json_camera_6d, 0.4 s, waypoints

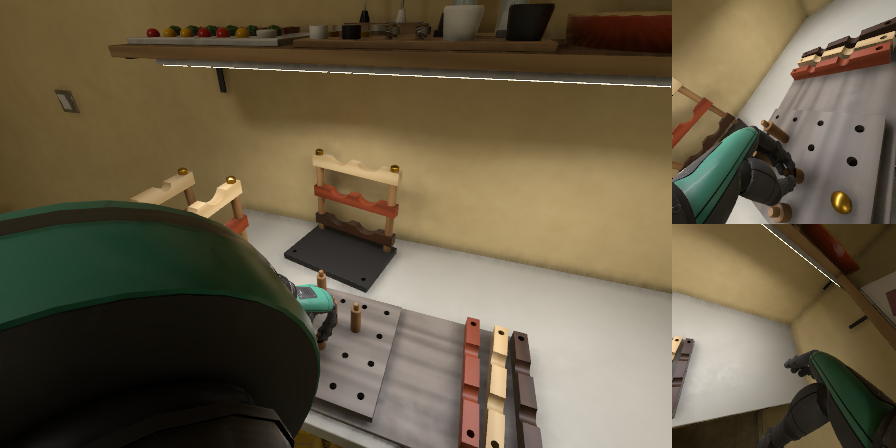R 432 106 181, 1 84 55, 82 -32 47, 96, tips 15 -12 123, 21 106 124, 4 106 125, -13 107 122, -28 104 102. L -34 226 656, 4 82 57, -85 33 -41, 5, tips 15 -34 124, 24 -54 125, 6 -54 125, -10 -40 61, -22 -40 55. Base. Head 56 33. Camera 617, -1 -84 -55
{"right": {"position": [0.432, 0.106, 0.181], "rotation": [-0.566, -0.446, 0.693, 0.824, -0.318, 0.469], "gripper": 0.096, "thumb": [0.015, -0.012, 0.123], "index": [0.021, 0.106, 0.124], "middle": [0.004, 0.106, 0.125], "ring": [-0.013, 0.107, 0.122], "little": [-0.028, 0.104, 0.102]}, "left": {"position": [-0.034, 0.226, 0.656], "rotation": [0.524, 0.466, -0.713, -0.851, 0.327, -0.412], "gripper": 0.005, "thumb": [0.015, -0.034, 0.124], "index": [0.024, -0.054, 0.125], "middle": [0.006, -0.054, 0.125], "ring": [-0.010, -0.040, 0.061], "little": [-0.022, -0.040, 0.055]}, "base": [0.000, 0.000, 0.000], "head": [0.969, 0.570]}

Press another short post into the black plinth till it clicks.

{"right": {"position": [0.431, 0.106, 0.181], "rotation": [-0.566, -0.446, 0.693, 0.824, -0.318, 0.469], "gripper": 0.096, "thumb": [0.015, -0.012, 0.123], "index": [0.021, 0.106, 0.124], "middle": [0.004, 0.106, 0.125], "ring": [-0.013, 0.107, 0.122], "little": [-0.028, 0.104, 0.102]}, "left": {"position": [-0.038, 0.185, 0.642], "rotation": [0.550, 0.451, -0.703, -0.834, 0.338, -0.436], "gripper": 0.000, "thumb": [0.016, -0.038, 0.123], "index": [0.023, -0.052, 0.125], "middle": [0.006, -0.053, 0.125], "ring": [-0.010, -0.041, 0.061], "little": [-0.021, -0.040, 0.055]}, "base": [0.000, 0.000, 0.000], "head": [0.968, 0.570]}
